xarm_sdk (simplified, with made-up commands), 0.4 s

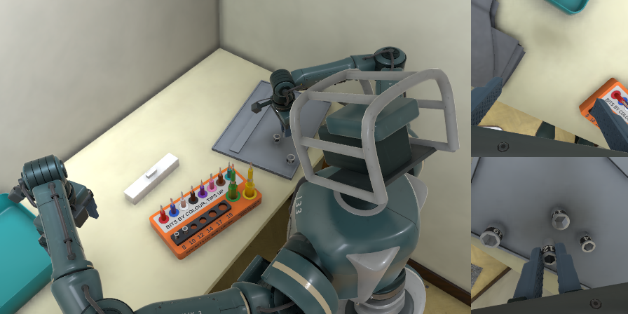R 378 -343 78, -9 -15 -99, 85 -53 0, 16. L 490 351 251, 0 0 -100, 26 -97 0, 110. Base. Camera -66 532 1060, 39 -53 -76, -80 -60 1
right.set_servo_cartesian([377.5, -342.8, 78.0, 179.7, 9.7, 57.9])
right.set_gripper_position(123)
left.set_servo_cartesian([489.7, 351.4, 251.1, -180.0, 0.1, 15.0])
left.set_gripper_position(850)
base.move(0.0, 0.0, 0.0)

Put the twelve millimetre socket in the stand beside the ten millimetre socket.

right.set_servo_cartesian([402.5, -257.8, 132.4, 179.7, 9.8, 58.7])
right.set_gripper_position(3)
